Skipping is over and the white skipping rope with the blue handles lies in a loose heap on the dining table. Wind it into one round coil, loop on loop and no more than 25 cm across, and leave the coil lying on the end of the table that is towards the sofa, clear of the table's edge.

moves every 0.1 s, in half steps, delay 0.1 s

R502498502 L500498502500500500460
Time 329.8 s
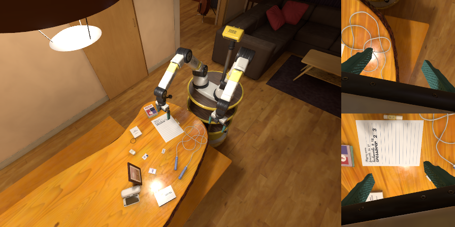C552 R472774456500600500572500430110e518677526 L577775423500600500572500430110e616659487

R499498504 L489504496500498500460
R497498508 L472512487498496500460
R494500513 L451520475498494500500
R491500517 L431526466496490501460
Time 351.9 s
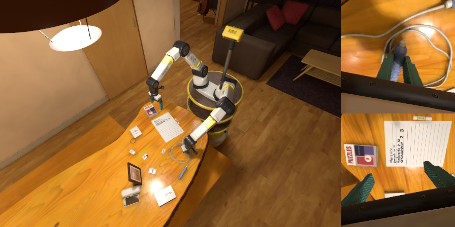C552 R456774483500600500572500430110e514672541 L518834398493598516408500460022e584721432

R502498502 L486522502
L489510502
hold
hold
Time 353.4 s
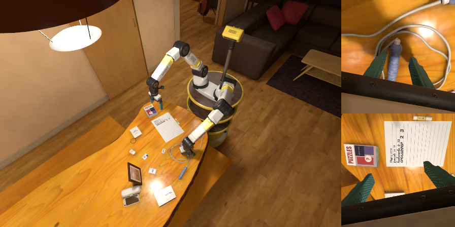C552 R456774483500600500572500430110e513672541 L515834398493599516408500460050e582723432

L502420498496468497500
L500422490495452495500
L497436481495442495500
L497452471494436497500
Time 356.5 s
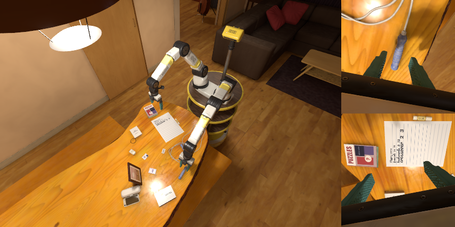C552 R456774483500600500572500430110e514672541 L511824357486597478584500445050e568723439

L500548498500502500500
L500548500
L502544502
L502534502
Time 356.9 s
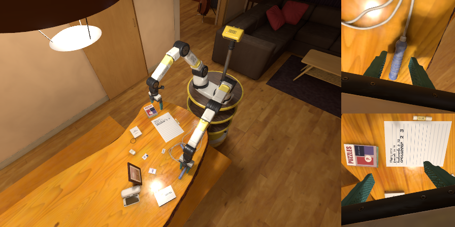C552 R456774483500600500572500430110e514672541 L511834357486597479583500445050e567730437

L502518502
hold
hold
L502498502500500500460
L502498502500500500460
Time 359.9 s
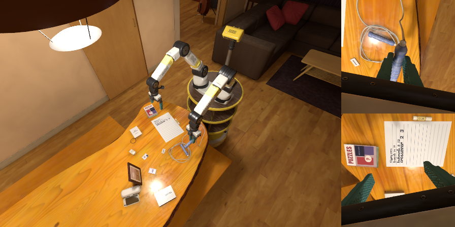C552 R456774483500600500572500430110e513672541 L530780402497599487560492420022e590671470

L527412588499518496500
L517402578496518497500
L507394568496518499500
L494388558493520503500
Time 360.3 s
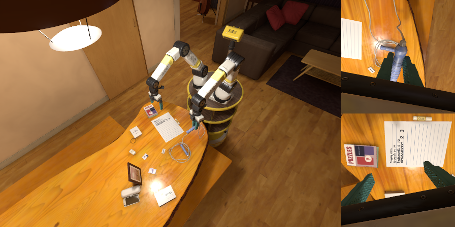C552 R456774483500600500572500430110e513672541 L535762419497599485550489414022e600662483

L479386549491520505500
L463384538489520506500
L451384526486520510500
L441386514483518513500
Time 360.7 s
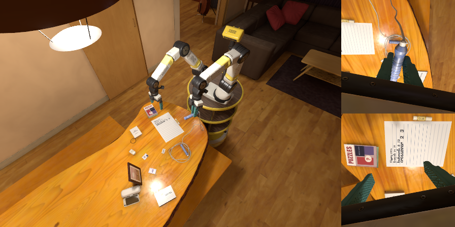C552 R456774483500600500572500430110e513672541 L529734430489597478535483408022e609657495

L437390503479518515500
L434392493477520516500
L433390487477520518500
L436390481474520520500
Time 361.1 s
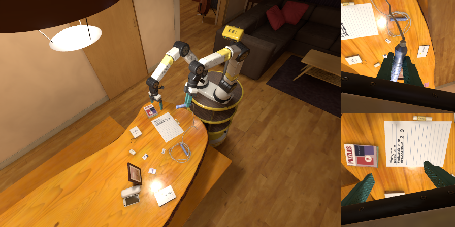C552 R456774483500600500572500430110e513672541 L514709430474591466524472407022e608656497

L439392477474520520500
L443390476472518520500
L448388475472518520500
L457384476472518520500
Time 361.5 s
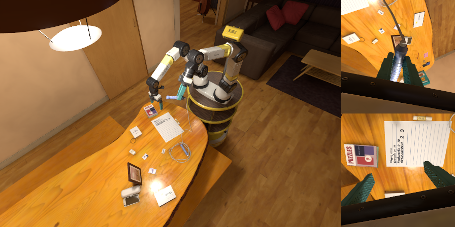C552 R456774483500600500572500430110e513672541 L500685425457578455515457411022e604657495

L467384480472518520500
L478392488475516518500
L489404496475516516500
L496424501478516512500
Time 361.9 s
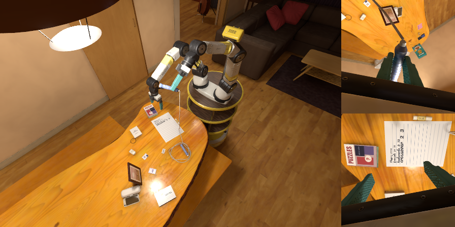C552 R456774483500600500572500430110e513672541 L493661421441561448511442420022e604657495

L501446504480514511500
L503474505486508508500
hold
hold
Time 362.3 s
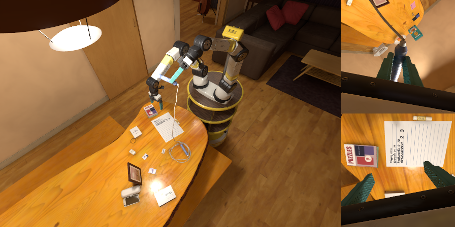C552 R456774483500600500572500430110e513672541 L493651421433551446508433426022e607656497

hold
hold
hold
hold
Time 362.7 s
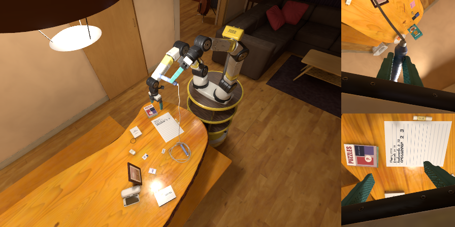C552 R456774483500600500572500430110e513672541 L493651421433551446508433427022e608656497

hold
hold
hold
hold
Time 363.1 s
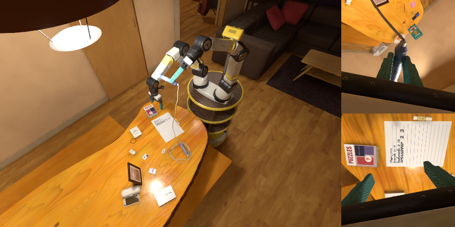C552 R456774483500600500572500430110e513672541 L493651421433551446508433427022e608656497

hold
hold
hold
hold
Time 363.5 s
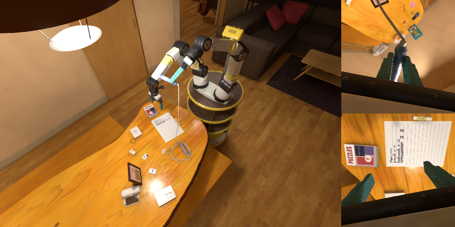C552 R456774483500600500572500430110e513672541 L493651421433551446508433427022e608656497

hold
hold
hold
hold
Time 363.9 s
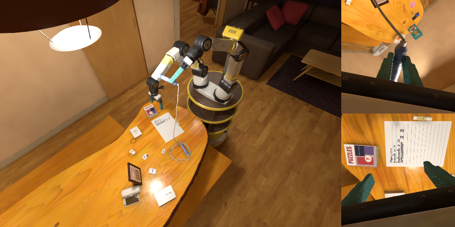C552 R456774483500600500572500430110e513672541 L493651421433551446508433427022e608656497

hold
hold
L504498501500502500500
hold
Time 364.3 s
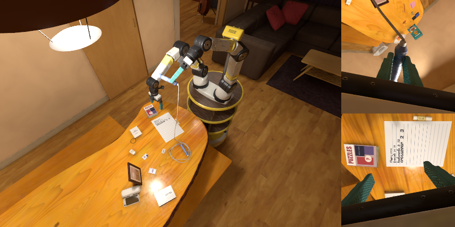C552 R456774483500600500572500430110e513672541 L493651421433551446508433427022e608656497

L504498503500500500500
hold
hold
hold
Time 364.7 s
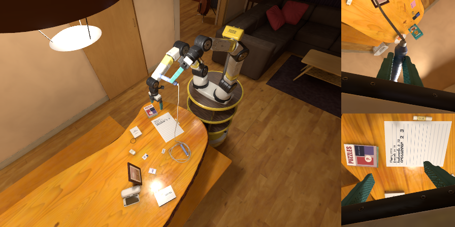C552 R456774483500600500572500430110e513672541 L493651421433551446508433426022e608656497

hold
hold
hold
hold
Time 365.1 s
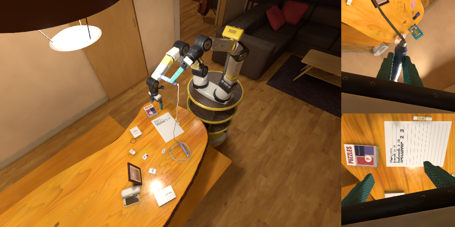C552 R456774483500600500572500430110e513672541 L493651421433551446508433426022e608656497

hold
hold
hold
hold
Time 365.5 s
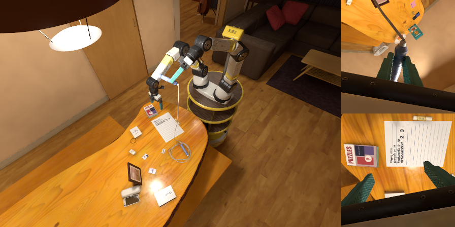C552 R456774483500600500572500430110e513672541 L493651421433551446508433426022e608656497

hold
hold
hold
hold
L490500500500502502500
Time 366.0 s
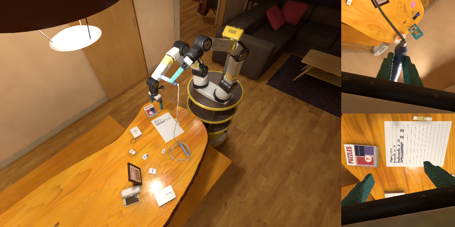C552 R456774483500600500572500430110e513672541 L493651421433551446508433426022e608656497

L476502500497504504500
L455498488495504505500
L437494475492508509500
L418500456490510510500
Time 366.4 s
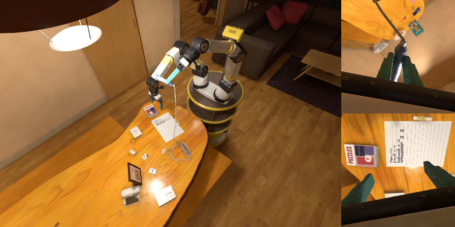C552 R456774483500600500572500430110e513672541 L485651419430548447507431428022e604657495

L409508438490512512500
L413518430490512512500
L425524430488512512500
L438530437488514512500
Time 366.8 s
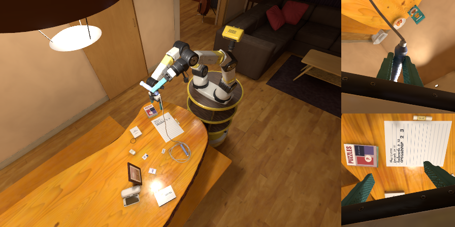C552 R456774483500600500572500430110e513672541 L464655403421537451506426433022e585667480

L449536443488514512500
L462540447490514510500
L476542451491514507500
L494548454494514501500
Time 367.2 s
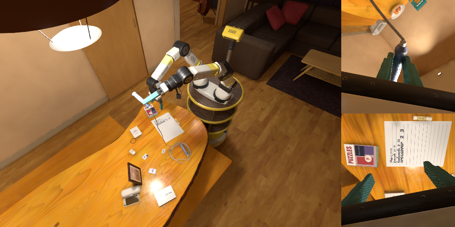C552 R456774483500600500572500430110e514672541 L454665391414529458504421438022e581676468

L509552459496514499500
L528556464501514496500
L546558469501512492500
L566560481504514489500
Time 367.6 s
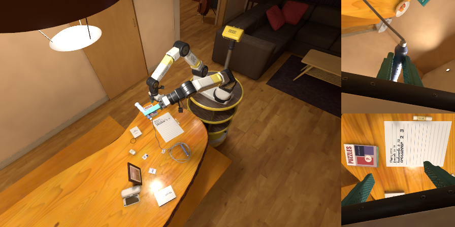C552 R456774483500600500572500430110e514672541 L460677382411531466496421439022e587681458

L582560494506514487500
L597562504507514485500
L607562514507516483500
L614564520507516481500
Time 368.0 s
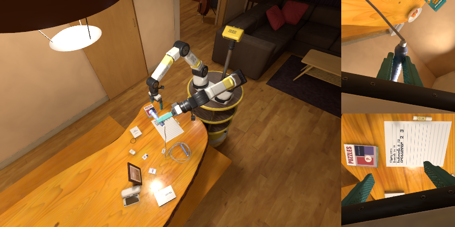C552 R456774483500600500572500430110e513672541 L480691382412542477481425437022e605678455

L618568524510516479500
L619570529510518479500
L619572531510520479500
L616574534510520479500
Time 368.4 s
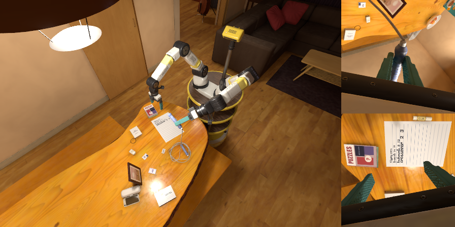C552 R456774483500600500572500430110e513672541 L506707387417555491462433436022e623676458

L611576537508518479500e554502507
L598574541507518481500
L584572545507520481500
L565570546505522481500
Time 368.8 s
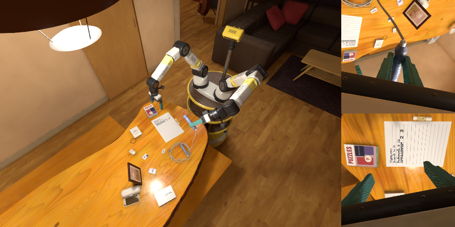C552 R456774483500600500572500430110e513672541 L525721394424565503447441439022e632675460

L547568545505520483500
L527566541505520485500
L511562542504520487500
L496560548502520488500
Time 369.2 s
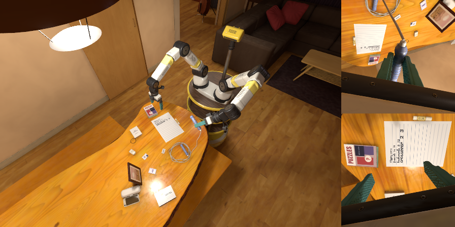C552 R456774483500600500572500430110e513672541 L534737403434573517432450446022e636676460

L483558554502518490500
L470556558499518492500
L461554560499518494500
L451552563499516496500
